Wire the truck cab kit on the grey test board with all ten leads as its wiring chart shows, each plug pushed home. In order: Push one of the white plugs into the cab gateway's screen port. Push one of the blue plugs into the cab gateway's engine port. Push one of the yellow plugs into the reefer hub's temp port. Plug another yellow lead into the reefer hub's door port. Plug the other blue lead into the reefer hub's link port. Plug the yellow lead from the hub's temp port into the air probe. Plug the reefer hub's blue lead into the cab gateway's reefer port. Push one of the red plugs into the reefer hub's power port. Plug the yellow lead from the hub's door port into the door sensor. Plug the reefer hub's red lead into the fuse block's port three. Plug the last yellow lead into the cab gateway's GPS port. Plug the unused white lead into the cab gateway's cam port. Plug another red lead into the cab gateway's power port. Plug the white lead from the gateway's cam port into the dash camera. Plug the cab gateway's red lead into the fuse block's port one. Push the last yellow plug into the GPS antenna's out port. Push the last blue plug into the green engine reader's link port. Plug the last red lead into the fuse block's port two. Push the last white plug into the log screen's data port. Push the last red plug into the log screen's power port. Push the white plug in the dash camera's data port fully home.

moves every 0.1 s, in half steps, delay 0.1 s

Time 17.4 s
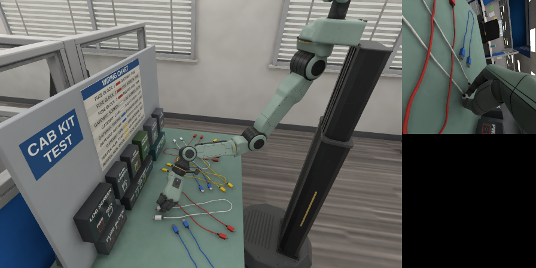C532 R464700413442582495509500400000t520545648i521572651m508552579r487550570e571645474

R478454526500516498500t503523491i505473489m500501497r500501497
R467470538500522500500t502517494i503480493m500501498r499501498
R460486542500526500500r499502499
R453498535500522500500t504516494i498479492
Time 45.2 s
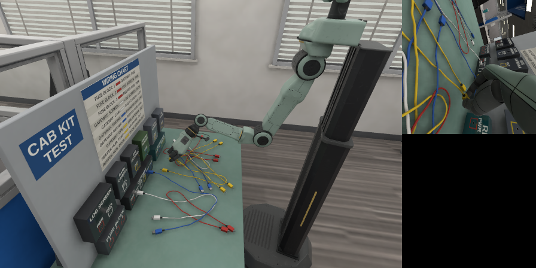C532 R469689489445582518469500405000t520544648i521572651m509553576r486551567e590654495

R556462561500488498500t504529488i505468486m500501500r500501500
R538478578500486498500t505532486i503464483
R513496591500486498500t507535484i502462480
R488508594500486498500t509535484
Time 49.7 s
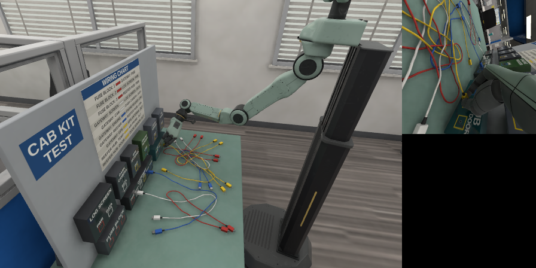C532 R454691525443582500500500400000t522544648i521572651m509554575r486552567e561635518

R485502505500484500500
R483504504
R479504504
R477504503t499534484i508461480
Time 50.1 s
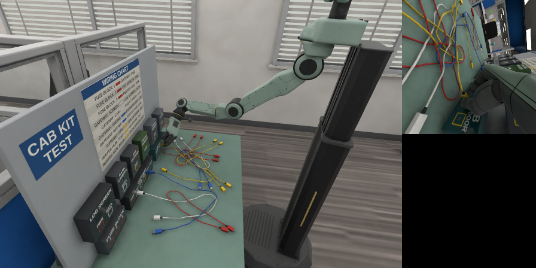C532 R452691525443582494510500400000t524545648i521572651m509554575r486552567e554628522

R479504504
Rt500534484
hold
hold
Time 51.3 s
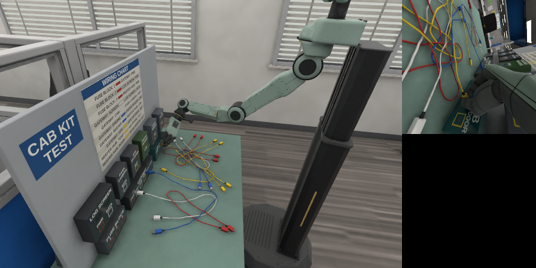C532 R452691525443582499502500400000t523545648i521572651m509554575r486552567e557632520

Rt500520492i504476491m500501498r500501499
Rt499516494i503481493m500500499
hold
Rt500514496i503484495m500500501r500499500
Rt500506498i501493498r500499500
Rt500501500i500501500m500501500r500501500
Rt500500499m500500499r500501500
Rt500499500
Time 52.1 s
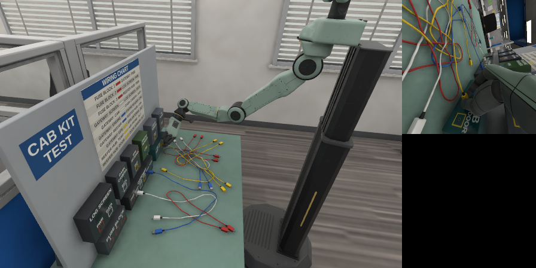C532 R452691525443582499502500400002t523543648i521574651m509555575r486552566e557632520

Ri500500499
Rt500498500i500501500m500500501r500499500
Rt499494500i499505500m500498503r500498503
Rt497490500i499507500m500499505r500498506
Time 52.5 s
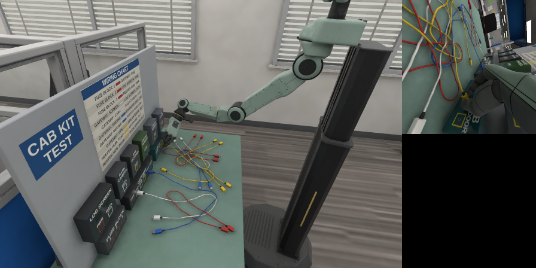C532 R452691525443582499502500400005t523541648i521575650m509555574r486553566e557632520

Rt497493500i499504499m499498509r500499508
Rm499499506r500499506
Ri500499500m499499508r500499506
Rm500500506r500498505
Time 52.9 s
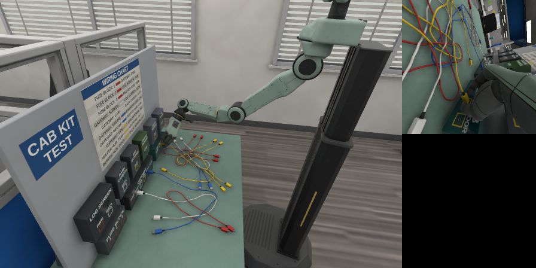C532 R452691525443582499502500400014t521533648i520581650m508552582r486550574e557632520

R506486499m500501506
R517470498m500500503r500499502
R529458496m500500502
R540452494m500500501
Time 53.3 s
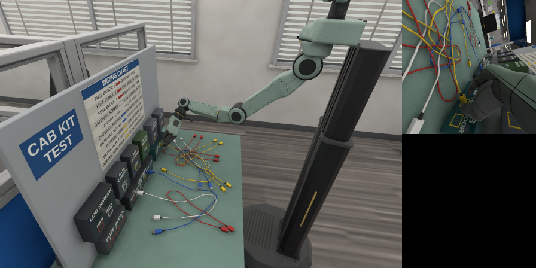C532 R454688525443582499502500400014t520533648i520580650m508552589r487548579e559634519

R540456494
R536466496
R523480497
hold
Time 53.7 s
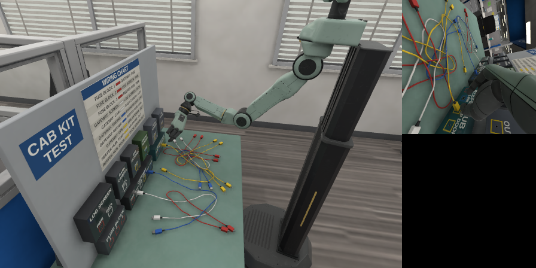C532 R462678523443582500502501400014t520533648i520580650m508552590r487548579e567640517

hold
hold
hold
hold
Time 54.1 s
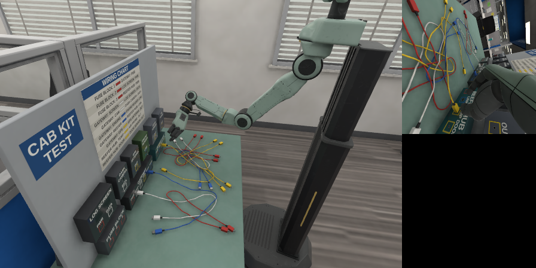C532 R463678523443582499502500400014t520533648i520580650m508552590r487548579e567640517

R542498495t499499501i500501500
R583500485498502500500
R587500468494506490500
R569500454490510481500
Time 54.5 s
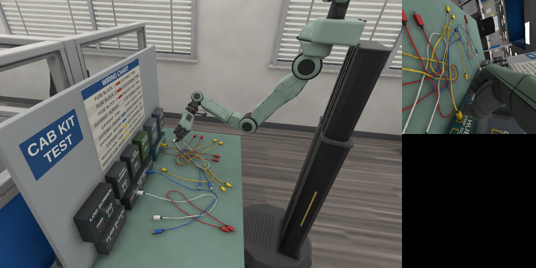C532 R475678521444583499500499400016t519531649i520581650m508552590r487548579e575645514

R548502447489514475500
R537504443488516471500
R535504442486518470500
R537502445488518471500
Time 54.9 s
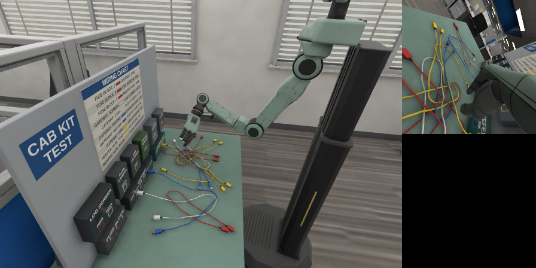C532 R486678509461592497488492401016t519532649i520581650m508552590r487548579e582650508

R537500445488516471500
R535502442486516472500
R535504444486516472500
R535504444488516473500
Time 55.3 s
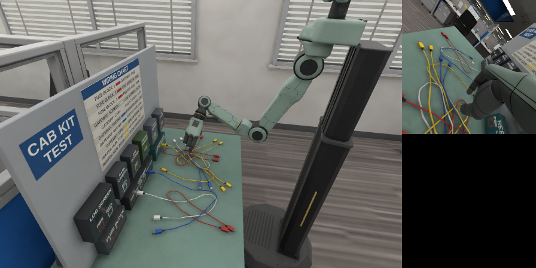C532 R495679496481598492472487405016t519532649i520581650m508552590r487548579e586652503

R537502445488518473500
R539504445488518471500
R536504447488516471500
R536506447488516473500
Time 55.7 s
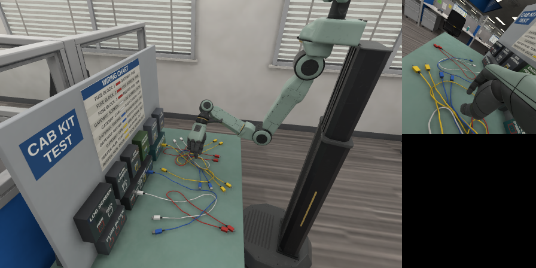C532 R504680483501599485457487411016t519532649i520581650m508552590r487548579e590654499

R534506446488518473500
R537508445488518471500
R539512445488516473500
R538516447488516473500
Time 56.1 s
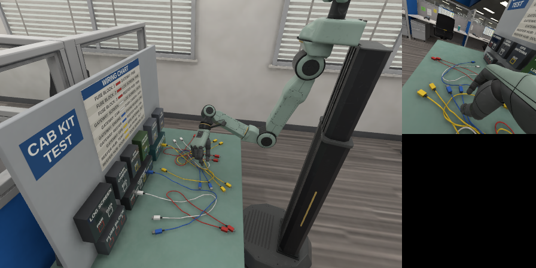C532 R513681470520595475443490419016t519532649i520581650m508552590r487548579e595656496

R536518448488518473500
R533518450488518473500
R532520456489514477500
R529526463492512482500
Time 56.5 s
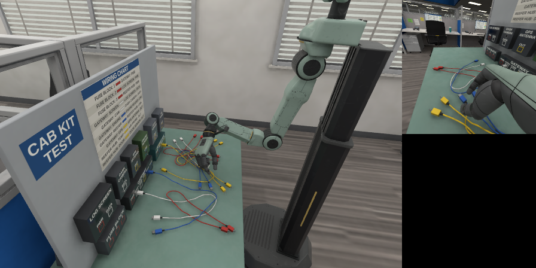C532 R522685458535586463431497428016t519532649i520581650m508552590r487548579e602657493

R517536477494508489500
R506540489497504493500
R500526498
R500508500
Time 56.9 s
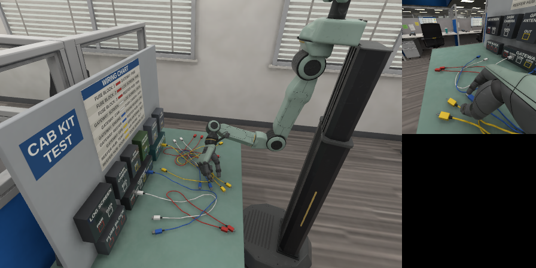C532 R525692454540581458427500431016t519532649i520581650m508552590r487548579e606658492

hold
hold
hold
hold
R520502484500514500500t500502500i500498500
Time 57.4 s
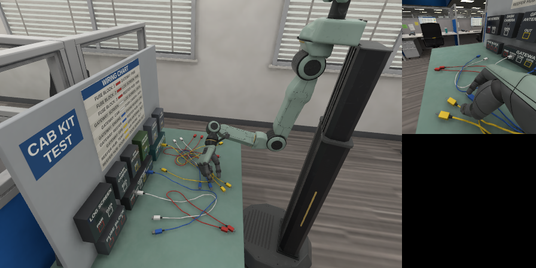C532 R525692454540582458427500431016t519532649i520581650m508552590r487548579e607658492

R540502468500528500500t501508498i501493498m500500499r500500499
R545502463500528502500t500503500i500497500m500501500r500500501
R538506467500524502500t500504499i500496499r500501500
R522524482500516500500t500509498i501491498m500500498r500501498
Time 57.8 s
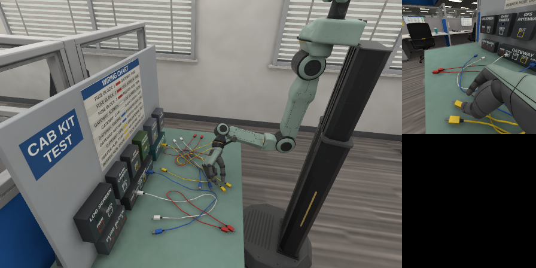C532 R532693448533582453418500443008t520537648i521576649m508552589r487548579e621659490

R508540493500508500500t500501500i500499500m500499500r501500500
R502538498t500497501i500503501m500500501r500499501
R502526498
R500512500
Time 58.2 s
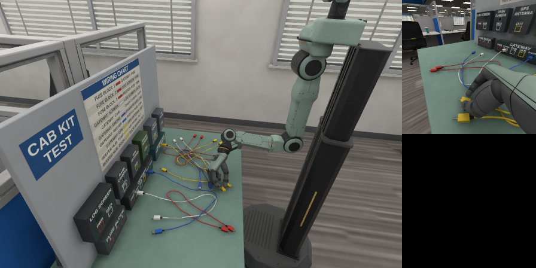C532 R534700445529582451413500450005t520539648i521574650m508552589r487548579e628659490

R500506500
Rt498497500
Rt497497500i499500500
hold
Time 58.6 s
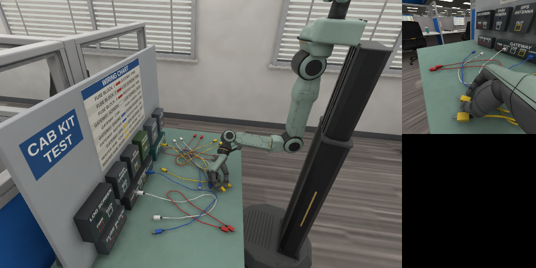C532 R534701445529582450413500450008t522537648i521576650m508553590r487548580e628659490

Rt496497500
Rt497499500i500499500
Rt498503500i500496500
hold
Ri500495500
Rt498504500i500495500
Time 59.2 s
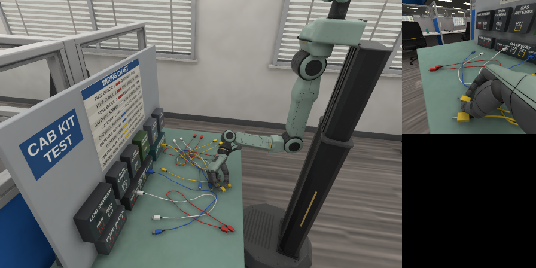C532 R534700445528582450413500450007t521537648i521574650m508553590r487548580e628659490

Ri500495500
Rt498504500i500499500
Rt499513496i502487495m500500498r500501498
Rt501527490i505474489m500499496r500500496
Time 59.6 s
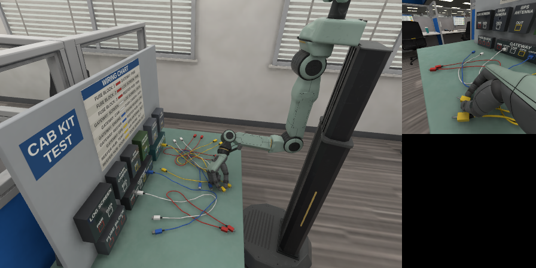C532 R534700445529582450413500450004t521538649i521571651m508553590r487548580e628659490

R500506498t503538482i507464481
Rt502537483i506465482m500500496r500500496
Ri504464481m500500496r500500497
Rt503536484m500500496r500500497
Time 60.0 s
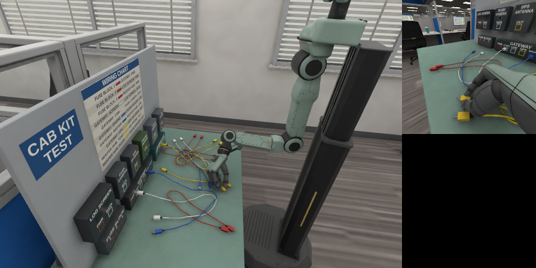C532 R535701445529582451413500450000t522541648i523569650m508552586r487548576e628659490

Rm500500496r500501497
hold
R500500500m500500496r500501497
R500484500
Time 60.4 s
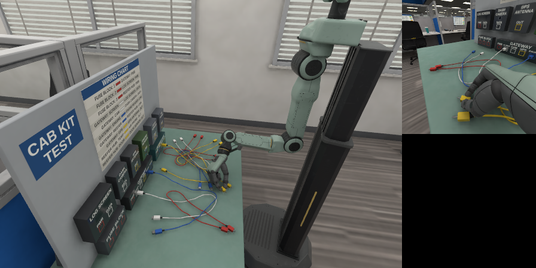C532 R535701445529582450413500450001t522541648i522569650m508552581r487549572e628659490

R498464502500502500500m500500497r500501497
R491452512500510500500t503530488i505470486m500501497r500501497
R484448525500520500500t502523492i504476490m500501497r500501497
R478454536500528498500t502518494i503481493r500501498
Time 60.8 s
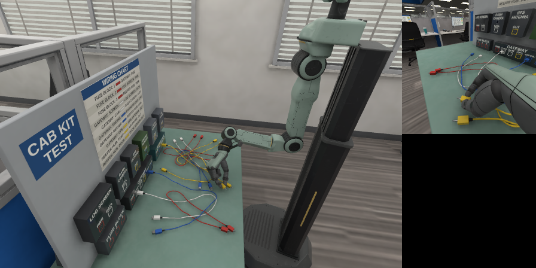C532 R534694446527582450412500453001t521541648i522569650m508553577r486550568e629659490

R472464543500532498500t502521492i502477490m500501499r500502499
R471470547502534498500t504526490i501473488r500501500
R473472547502536498500t505529488i505470486
R473474547502536500500t505533486i506467484m500500501
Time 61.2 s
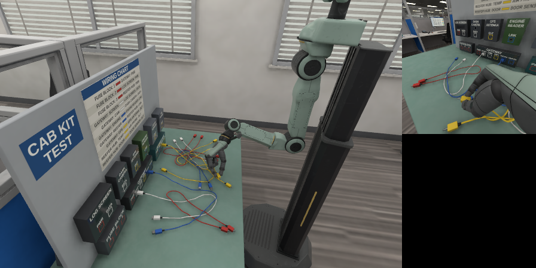C532 R527685456515582445403501475002t520541648i522569650m508554575r486552566e631659489

R473476547502536500500t506536484i508464482
R471478547502536500500
R471482547502536500500i507464482
R471488547502536498500
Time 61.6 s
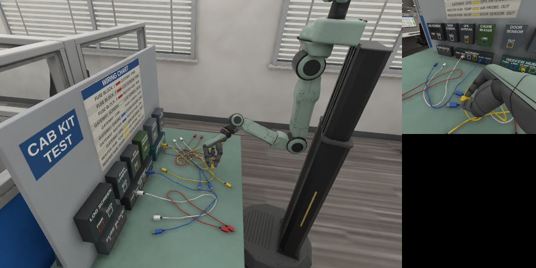C532 R521679466499583444400502503001t520541648i522569650m508554576r486552567e633658488

R471492547500538498500
R471494547500538500500
R471496547502536500500
R471500549502536500500
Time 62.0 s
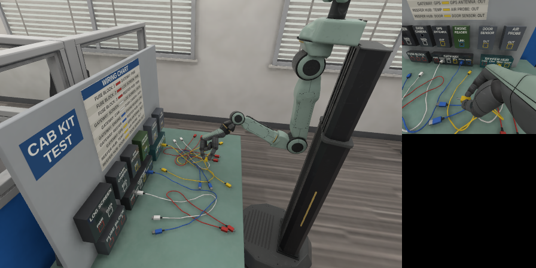C532 R514677477484583446405503531001t520541648i522569650m508554576r486552567e633658488

R471502549502536500500
R471504549502536500500
R471504547502536500500
R471504547502538500500
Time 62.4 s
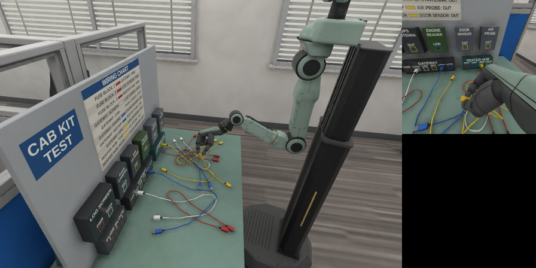C532 R507677488470583452417503556001t520541648i522569650m508554576r486552567e632658489

R471504547502538500500
R471504547502536500500
R471506547502536500500
R469504547502536500500
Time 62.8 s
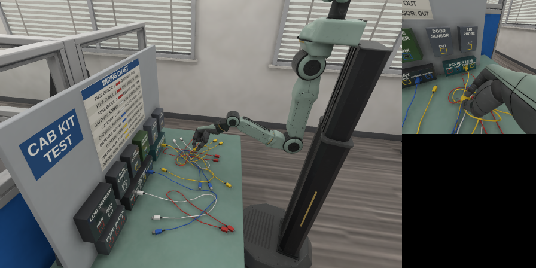C532 R501678498459583462434502575001t520541648i522569650m508554576r486552567e627659490

R469504547502536498500
R469504547502536498500
R470504545502538500500
R470506545502538500500
